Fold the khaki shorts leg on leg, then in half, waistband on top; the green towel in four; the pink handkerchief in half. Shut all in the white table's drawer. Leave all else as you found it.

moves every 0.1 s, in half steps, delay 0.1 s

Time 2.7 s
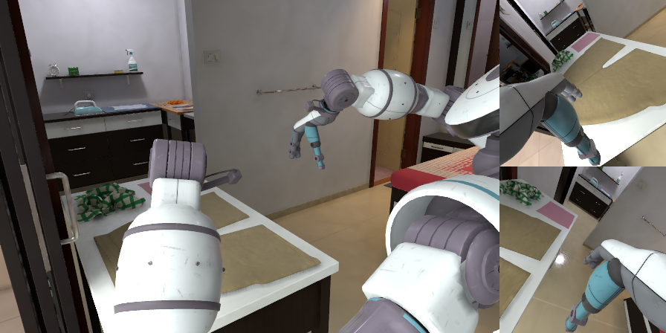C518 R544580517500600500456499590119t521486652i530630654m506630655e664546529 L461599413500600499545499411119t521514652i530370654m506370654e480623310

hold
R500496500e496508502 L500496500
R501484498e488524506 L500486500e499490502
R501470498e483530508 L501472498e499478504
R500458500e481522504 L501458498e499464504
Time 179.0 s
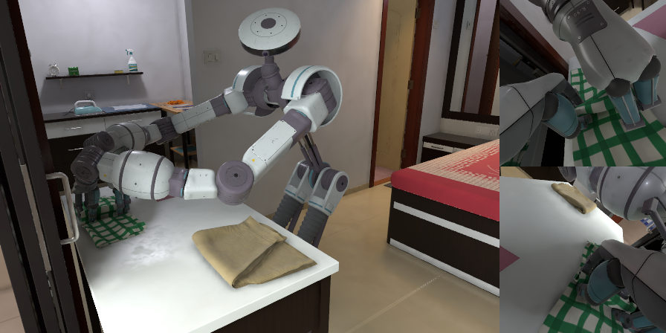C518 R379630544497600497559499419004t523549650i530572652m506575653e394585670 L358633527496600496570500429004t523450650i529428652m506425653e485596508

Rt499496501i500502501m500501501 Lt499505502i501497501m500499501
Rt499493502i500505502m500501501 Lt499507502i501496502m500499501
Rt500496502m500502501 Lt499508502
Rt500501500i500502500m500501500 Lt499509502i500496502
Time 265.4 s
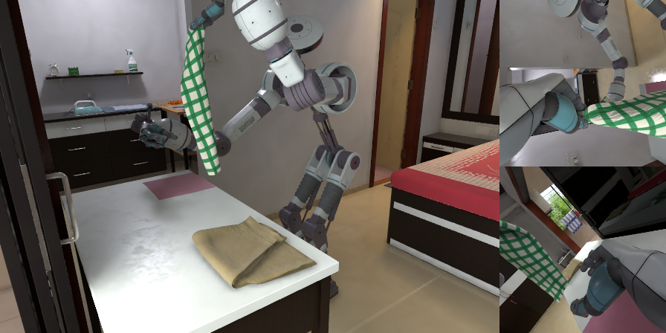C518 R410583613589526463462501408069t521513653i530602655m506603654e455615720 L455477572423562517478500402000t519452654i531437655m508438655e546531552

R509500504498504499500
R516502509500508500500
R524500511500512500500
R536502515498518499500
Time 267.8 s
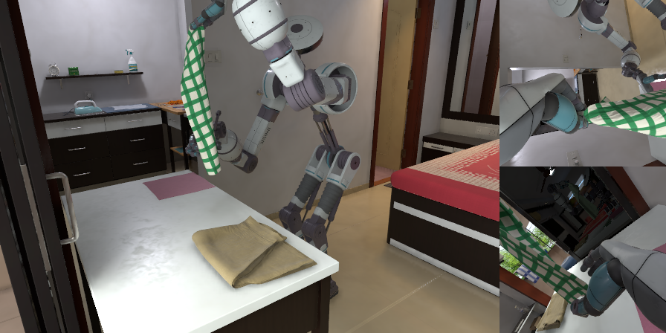C518 R456590592541520411409500459069t521513653i530602655m506603654e491648740 L455477572423562517478500402000t519452654i531437655m508438655e546531552

R512508462e483490486
R507508476e487492491
R506504485e486494495
Re488494499
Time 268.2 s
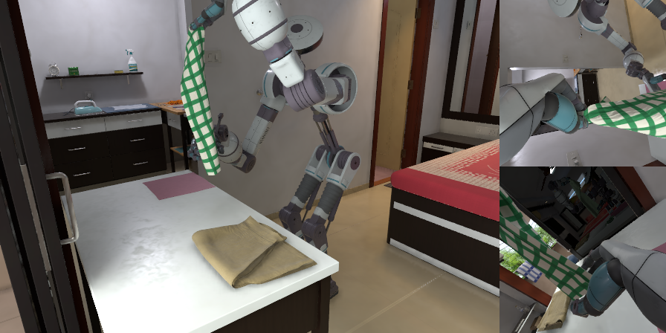C518 R458591585541520411409500459069t521513653i530602655m506603654e488646736 L455477572423562517478500402000t519452654i531437655m508438655e546531552

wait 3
R500500500
Rt500504500i500496500m500497500
Rt500505500i500495500m500495500
hold
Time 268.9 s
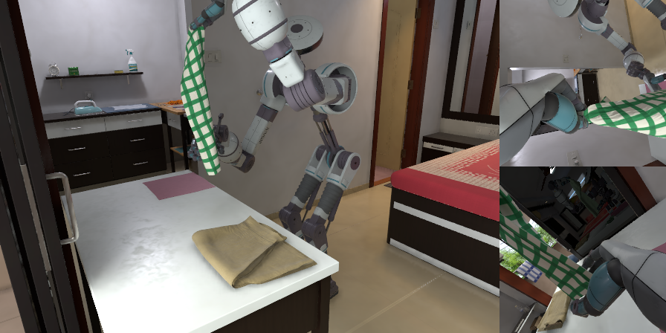C518 R458591585541520411409500459068t521513653i530602655m506602654e487646736 L455477572423562517478500402000t519452654i531437655m508438655e546531552

Rt501500500i499500500m500500501
Rt501508500i499494500m500498500
Rt500501500i500499500
Rt500502500i500498500
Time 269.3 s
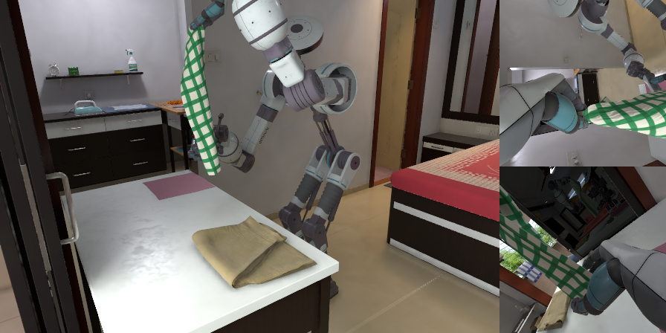C518 R458591585541520411409500459060t522518653i530598655m506599655e487646736 L455477572423562517478500402000t519452654i531437655m508438655e546531552

hold
Rt500503500i500496500m500497500
Rt500504500i500495500m500495500
Rt500504500i500495500
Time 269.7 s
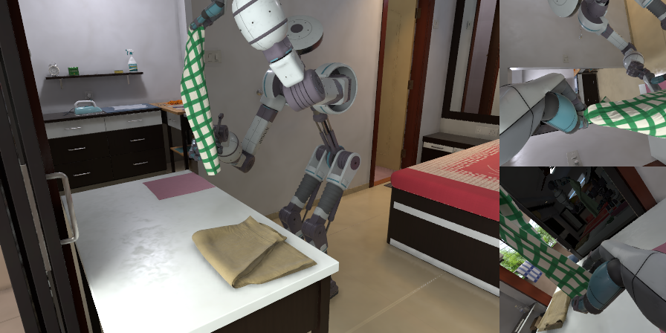C518 R458591585541520411409500459053t522521653i530594655m506596654e487646736 L455477572423562517478500402000t519452654i531437655m508438655e546531552

Rt500504500i500496500m500495500
Ri500498500m500499500
Rt501513498i500491499m500496499
Rt500501500i500499500m500499500
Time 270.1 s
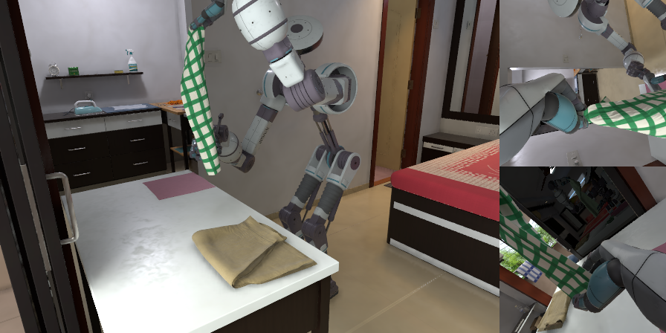C518 R458591585541520411409500459044t522525653i530589655m506591654e487646736 L455477572423562517478500402000t519452654i531437655m508438655e546531552

Rt500507499i500496499m500497500
Rt500513497i500491498m500494499
Rt499501500i500497500m500498500
Rt499500501i500499501m500496501
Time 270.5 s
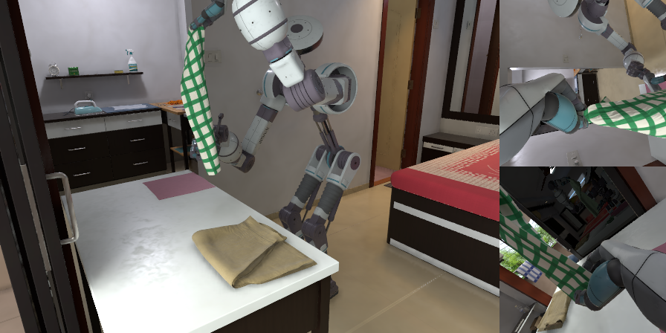C518 R458591585541520411409500459026t522537651i530581653m506586654e487646736 L455477572423562517478500402000t519452654i531437655m508438655e546531552

Rm500497501
Rt501508498i500495499m500497499
Rt500499500i500499500m500499500
Rt500502500i500497500m500497500
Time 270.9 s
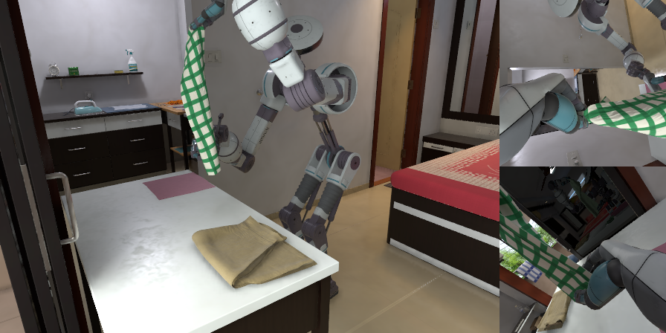C518 R458591585541520411409500459023t522537652i530580654m506583654e487646736 L455477572423562517478500402000t519452654i531437655m508438655e546531552

Rt499500502i500498501m500497501
Rt500502501m500495500
Rt500504500i500496500m500495500
Ri500498499m500499499
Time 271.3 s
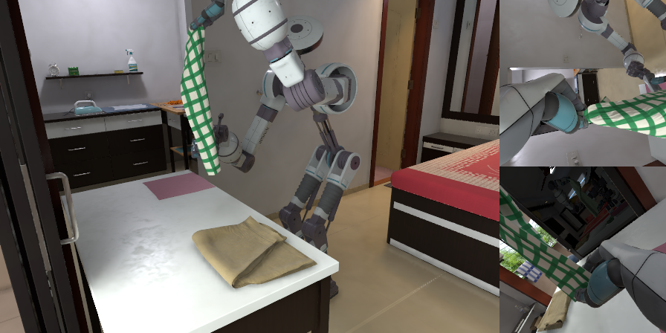C518 R458591585541520411409500459020t521537653i530578655m506579654e487646736 L455477572423562517478500402000t519452654i531437655m508438655e546531552

Rt501513497i500492498m500496499
Rt500502500i500499500m500498500
Rt501507498i500496499m500497499
Rt499495501i500503501m500501500
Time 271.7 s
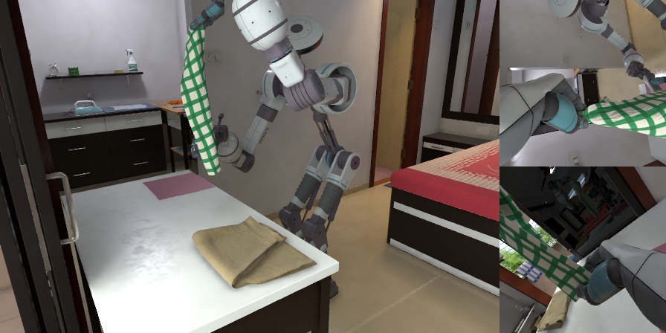C518 R458591585541520411409500459009t522545652i530573654m506576654e487646736 L455477572423562517478500402000t519452654i531437655m508438655e546531552

Rt500499500i500501500m500500501
Rt500503500i500499500m500499501
Rt501509497i500494498m500497499
Rt500498501i500501501m500499500
Rt499498501i500500501m500497500
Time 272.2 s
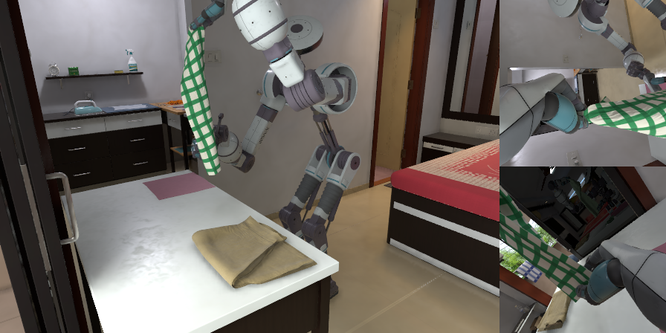C518 R458591585541520411409500459005t522547652i530572653m506574654e487646736 L455477572423562517478500402000t519452654i531437655m508438655e546531552

Ri500500502m500497501
Rt500501501i500496500m500496500
Rt500503501i500495500m500495500
Ri500494500m500495500
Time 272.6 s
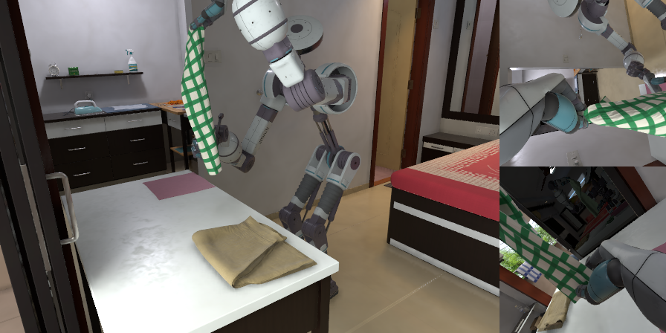C518 R458591585541520411409500459005t521545653i530571655m506571654e487646736 L455477572423562517478500402000t519452654i531437655m508438655e546531552

Rt500504500m500495500
Rt500505500i500494500m500495500
Rt500506500i500493499m500495500
Rt500507500m500495500
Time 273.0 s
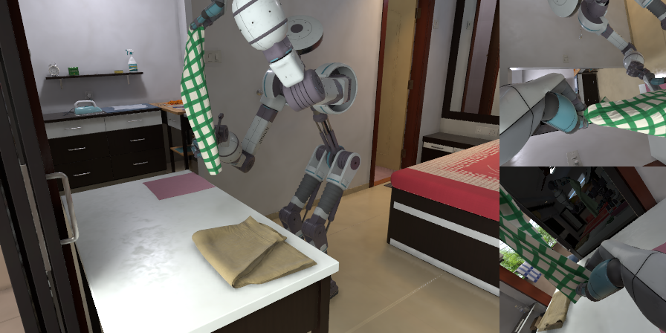C518 R458591585541520411409500459000t521547654i530567656m506566655e487646736 L455477572423562517478500402000t519452654i531437655m508438655e546531552

Rt501512496i500491497m500496498
Rt502527490i499481493m501492496
Rt504539482i498473488m501488493
Rt504541481i498472487m501488493
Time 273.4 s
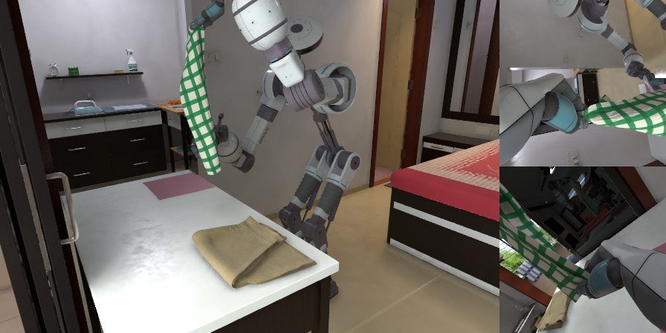C518 R458591585541520411409500459000t522548655i531565656m506562655e487646736 L455477572423562517478500402000t519452654i531437655m508438655e546531552

hold
hold
Rm502490495
hold
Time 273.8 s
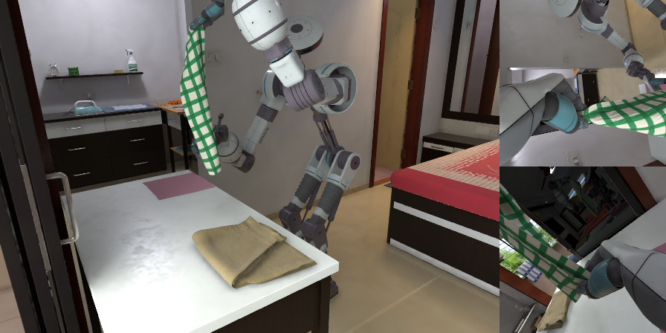C518 R458591585541520411409500459000t521549654i529565655m505561653e487646736 L455477572423562517478500402000t519452654i531437655m508438655e546531552

hold
hold
hold
L500500500500498500500
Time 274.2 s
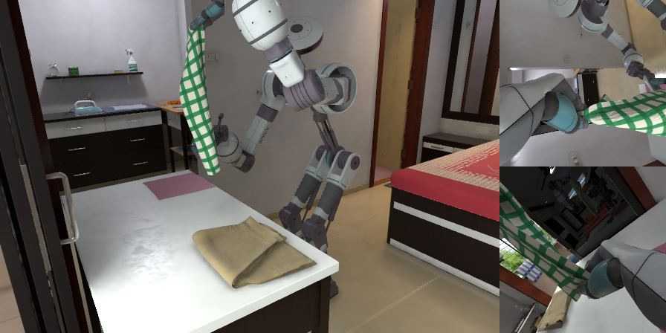C518 R458591585541520411409500459000t521549654i529565655m505561654e487646736 L455477572423562517478500402000t519452654i531437655m508438655e546531552

R497498501502500501500 L501500498
R494496501 L502498497501496498500
R492496504503498502500 L502498497501494498500
R491496506503498502500 L502500497502492497500
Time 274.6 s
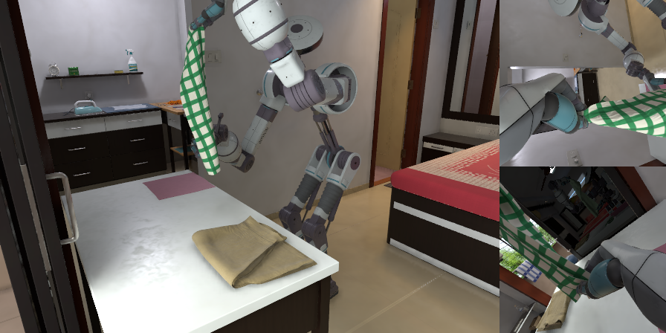C518 R458591585540521411409500459000t521549654i529565655m505561654e486645736 L456477572423562516480501402000t519452654i531437655m508438655e547531552

R488492506505498503500 L503500495502490497500
R485490507505500503500 L505500493503486495500
R483490508507500505500 L506500492503484495500
R482490509507498505500 L507502490503482492500
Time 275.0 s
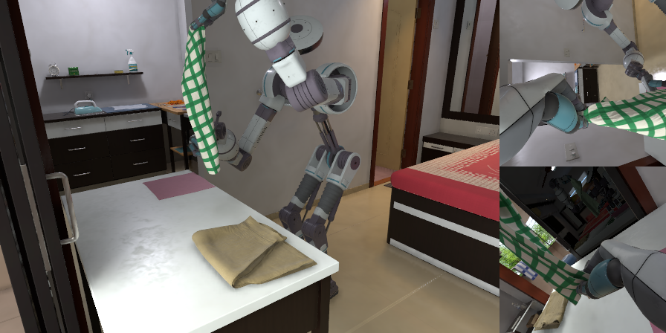C518 R456590586541524412409499458000t521549654i529565655m505561654e482643737 L456477571424564512487503401000t519452654i531437655m508438655e549532551

R479486510507498505500 L508502488503480492500
R475488512508498506500 L507502486506478492500
R472486512510498507500 L507504483506476492500
R469484513512496508500 L508504481507474490500
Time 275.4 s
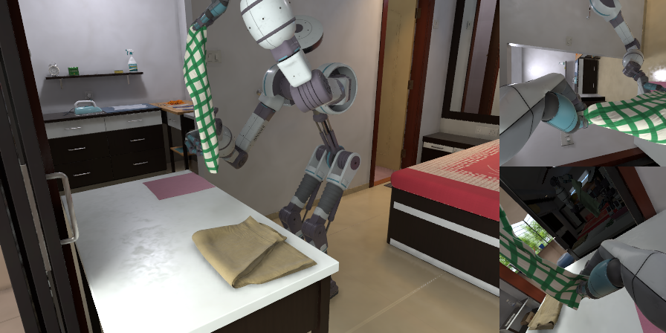C518 R451588588541530414410498457000t521549654i529565655m505561654e476639739 L458478568426568503501506400000t519452654i531436655m508438655e552532549

R469484513512496508500 L508504481505472489500
R468486515512496508500 L509504480505472489500e530496489
R468488515512498508500 L508506478507472490500e533492487
R467488513512498508500 L506508477507472490500e530494489
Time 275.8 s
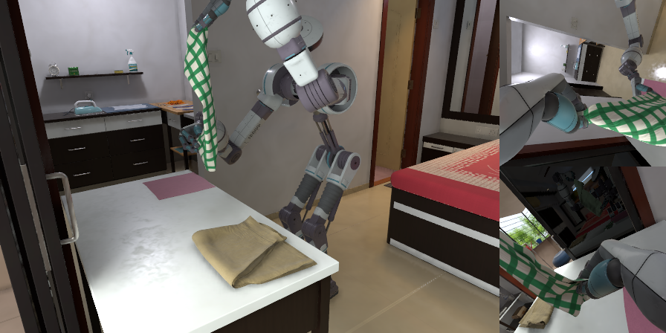C518 R445585591541539417411496454000t521549654i529565655m505561654e467632741 L460479563432573492521509403000t519452654i531436655m508438655e557531547

R468490512512498508500 L507510476507470490500
R465488512512496508500 L505510475508470491500
R468492512510496510500 L505514472511472491500
R467492513512498511500 L501520467515472489500
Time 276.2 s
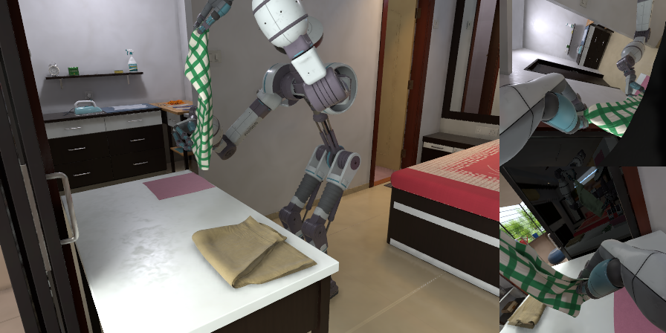C518 R438583593540547421412495452000t521549654i529565655m505561654e459626742 L461481558440578483541512409000t519452654i531436655m508438655e563530545

R467494513512500511500 L499526463515472489500
R465492512512498511500 L496534461517472490500
R463494511512498511500 L495538458516472491500
R462494513514498512500 L493544457517472490500
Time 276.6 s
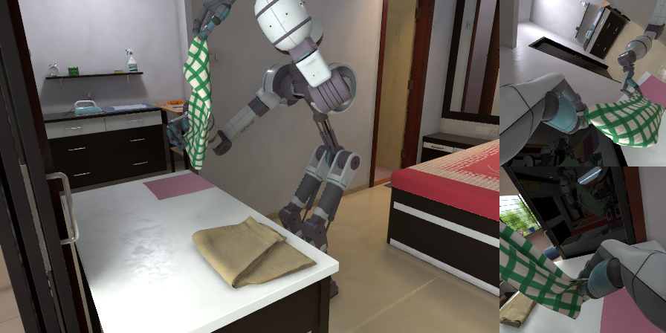C518 R431582596537556426413492451000t521549654i529565656m505561654e453619744 L462486551449584480559517421000t519452654i531436655m508438655e567532544

R465494512512498511500 L492548456517470490500
R463494511511498512500 L490550454517470490500
R464494509511498512500i499472487 L490552454514472490500
R467494509514498512500 L489552456514472490500
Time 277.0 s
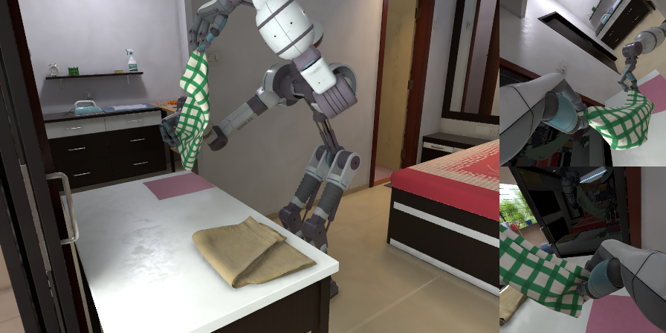C518 R424581598533565431415489449000t521549654i529565656m505561654e448613745 L461496542459589482575521437000t519452654i531436655m508438655e571536542

R468494507512500511500 L490552459516472491500
R468494507512500511500e477466501 L493550461517472492500
R469494506511500512500e477466501 L493552464516472494500
R471492504513502513500 L495550465514474497500e529522493
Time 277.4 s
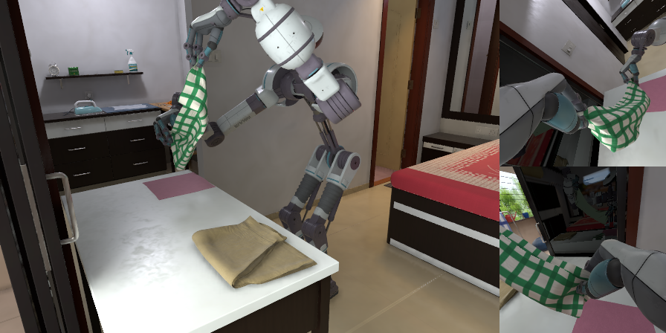C518 R417581600528572437416487447000t521549654i530565656m505561654e444607745 L460507534468594485587522455000t519452654i531436655m508438655e574541542

R473492503513502513500 L494552467513476499500
R474490502511504512500 L498552464513476502500
R474492502511504512500 L497554466513476502500
R474494502511504512500 L497556466513474502500
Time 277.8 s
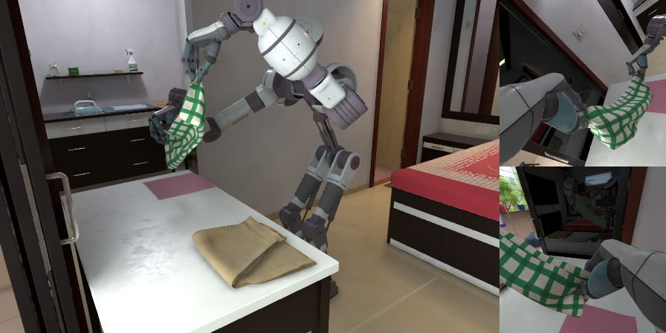C518 R411579601520580443417483447000t521549654i530565656m505561654e440600744 L459517527472595489593525473000t519452654i531436655m508438655e579546541

R473490503510502514500 L495556468513474502500
R474492502511502515500 L494558469513476502500
R476492500513504513500 L496558471513476502500
R478494497511504512500 L496558471513476502500
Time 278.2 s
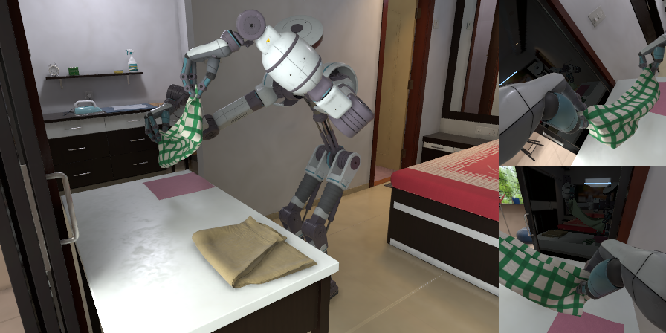C518 R405578602512585449417479447000t521549654i530565656m505561654e438596743 L458529520472596493596528492000t519452654i531436655m508438655e584552540

R480496498511504512500 L495560472513474502500
R481496496511504512500 L494558474513474502500e524522500
R481496496511504512500 L494558477512476501500e524520500
R483496496511502512500 L496556478511478502500
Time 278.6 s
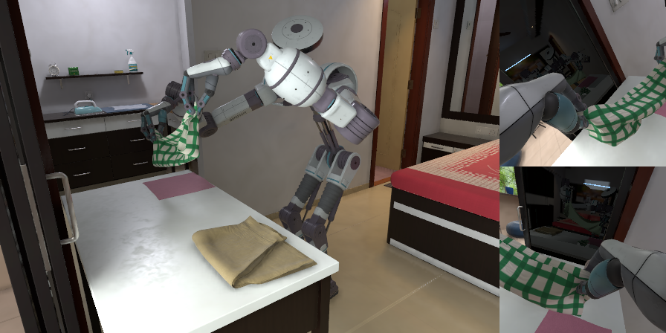C518 R400577602503589455418476448000t521549654i530565656m505561654e436592740 L457541515472596497595529512000t519452654i531436655m508438655e589558540

R486500495509502511500 L495558479508480503500
R485500494508504510500 L494556481504482505500
R486502493508504510500 L495556482502484504500
R486504495508504510500 L495556482502484504500
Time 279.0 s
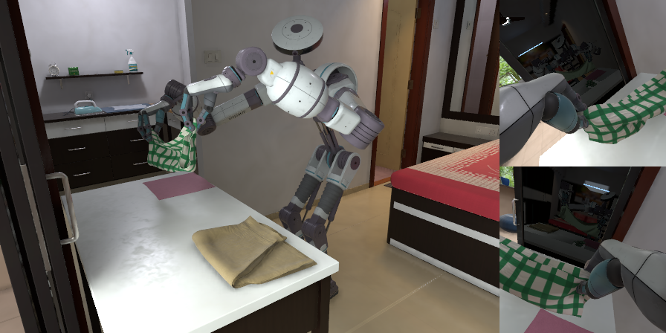C518 R397577601495592461419473448000t521549654i530565656m505561654e435589737 L456552511470595498592529527000t519452654i531436655m508438655e593563541

R487504494508504510500 L495556482502484504500
R486504495508504510500 L496554485503484507500
R489504495508504510500 L495550487501486506500
R492506494506502509500 L496548488502488504500
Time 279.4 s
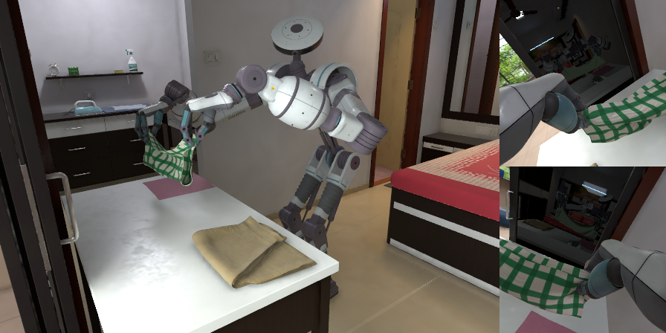C518 R393578600487593466419470449000t521549654i530565656m505561654e434587735 L455564507467594497587532537000t520452654i531436655m508438655e597568542

R492504494504502508500 L495544489502488504500e512512504
R493506495505502506500 L496538492502488504500
R495504497505502506500 L497532493501490503500
R497506498504502505500 L498530496502492501500
